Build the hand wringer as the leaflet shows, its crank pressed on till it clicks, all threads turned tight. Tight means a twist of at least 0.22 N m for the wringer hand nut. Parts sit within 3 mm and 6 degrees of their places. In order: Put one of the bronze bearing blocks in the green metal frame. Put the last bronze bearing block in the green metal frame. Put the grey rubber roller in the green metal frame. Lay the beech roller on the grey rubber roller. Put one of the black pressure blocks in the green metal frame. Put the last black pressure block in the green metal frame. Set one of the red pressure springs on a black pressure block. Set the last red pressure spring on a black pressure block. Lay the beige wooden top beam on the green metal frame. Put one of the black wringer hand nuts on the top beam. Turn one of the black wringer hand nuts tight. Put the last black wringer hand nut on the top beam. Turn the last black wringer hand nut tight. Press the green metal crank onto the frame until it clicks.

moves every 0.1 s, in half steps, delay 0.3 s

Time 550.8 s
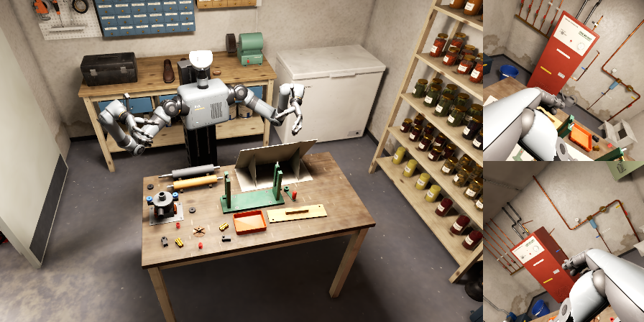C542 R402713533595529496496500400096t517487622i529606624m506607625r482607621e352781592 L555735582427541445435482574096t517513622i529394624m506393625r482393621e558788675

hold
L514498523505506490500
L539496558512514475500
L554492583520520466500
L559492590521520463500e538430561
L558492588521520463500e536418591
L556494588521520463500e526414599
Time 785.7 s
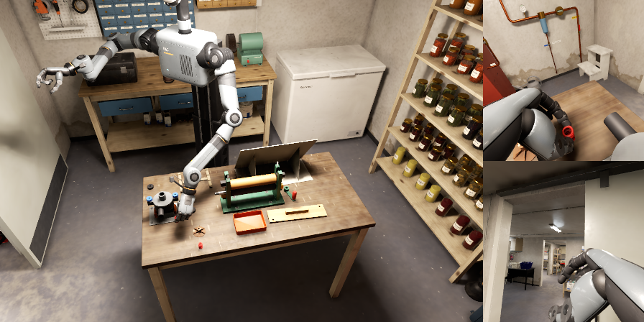C542 R272687581474558423420442484023t517519624i526573625m506544575r487540566e318682709 L423803486459591499483494598004t516469623i525440625m506456565r487458558e488725578

L500394500
L499396498
L499396498
L499394498e528470482
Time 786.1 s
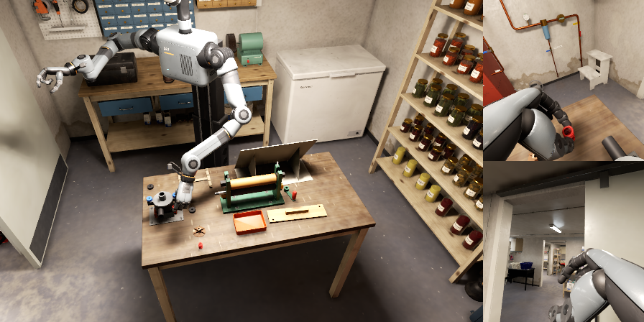C542 R272687581474557423420442484023t517519624i526573625m506544575r487540566e318682709 L423782486459591498483494598004t516469623i525440625m506456565r487458558e498721577

L500394500e524468479
L500402500e519470481
L500440500e509482488
L499478498e502492495
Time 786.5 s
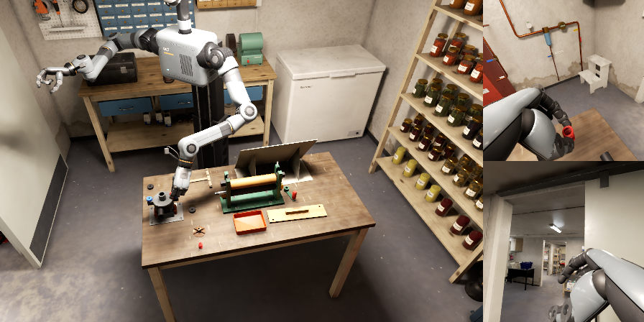C542 R272687581474557423420442484023t517519624i526573625m506544575r487540566e318682709 L423759486459591498483494598004t516469623i525440625m506456565r487458558e505715574

hold
hold
L500502500
hold
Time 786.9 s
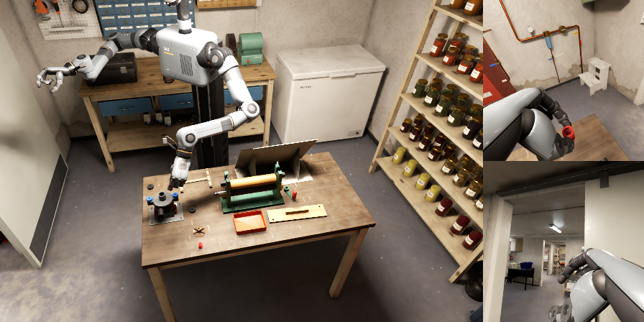C542 R272687581474558423420442484023t517519624i526573625m506544575r487540566e318682709 L423748486459591499483494598004t516469623i525440625m506456565r487458558e508711571

B500500503
B500500509
B500500519
B500500529
R503498497 L504500499 B500500539
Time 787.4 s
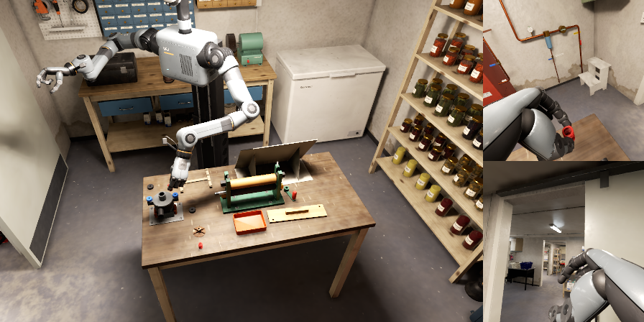C542 R272687580474558423420442484023t517519624i526573625m506544575r487540566e318682709 L423749486459591499483494598004t516469623i525440625m506456565r487458558e508711571

L506500498 B500500547
R503498497 B500500554
L503500501 B500500561
R502500499 L503500501 B500500567
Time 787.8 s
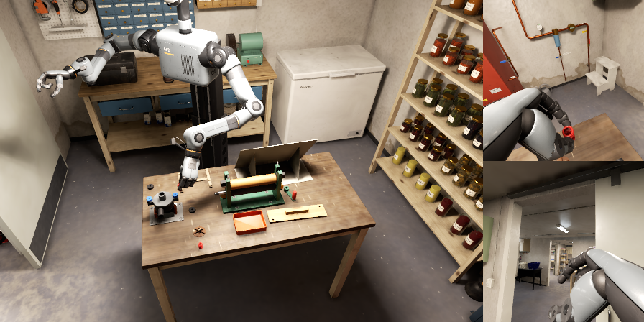C542 R278687568480557421421442478023t517519624i526573625m506544575r487540566e315682700 L437749485459591496476494597004t516469623i525440625m506456565r487458558e514711577

B500500572
B500500577
R502498499500498500500 L503500501500498500500 B500500580
B500500583
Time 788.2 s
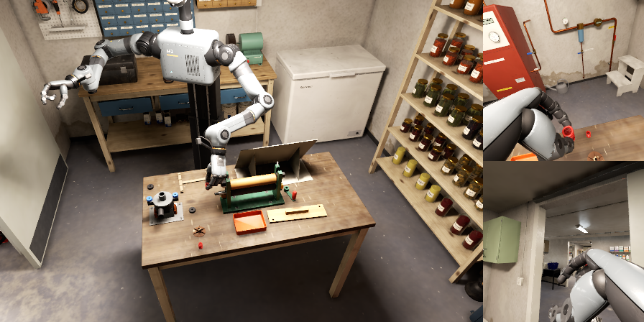C542 R297687542494558418426442465023t517519624i526573625m506544575r487540566e309682678 L468749488461591489459494591004t516469623i525440625m506456565r487458558e528711593

B500500583
R501500502 B500500583
B500500581
B500500579
